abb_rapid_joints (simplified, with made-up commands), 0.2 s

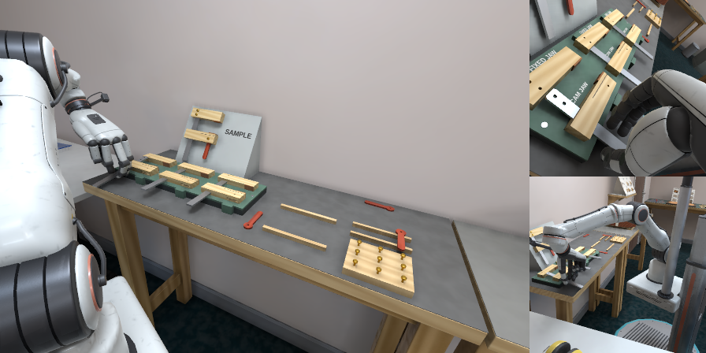R joints -76 41 63 -72 136 94, 291 532 36, 0 0 -100, 35 -94 0, 28, tips 22 41 176, 33 91 178, 9 91 178, -14 57 94, -30 56 85. Torso joints 388. Base. Camera 95 -330 392, 65 63 -42, 72 -69 6
MoveAbsJ [-75.9,40.8,63.3,-71.9,135.6,94.0], v10, fine, tool0;
g_MoveTo 28.4;
Set_thumb [21.7,41.4,176.4];
Set_index [33.4,91.3,178.1];
Set_middle [8.7,90.9,178.0];
Set_ring [-13.7,57.1,93.7];
Set_little [-30.4,55.6,84.8];
Set_torso [387.8];
Set_base [0.0,0.0,0.0];

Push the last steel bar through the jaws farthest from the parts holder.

MoveAbsJ [-76.4,40.0,64.9,-70.7,133.1,97.1], v40, fine, tool0;
g_MoveTo 29.7;
Set_thumb [21.1,41.1,176.3];
Set_index [33.4,92.5,177.6];
Set_middle [8.7,91.0,177.9];
Set_ring [-13.8,57.7,93.6];
Set_little [-30.2,55.7,84.9];
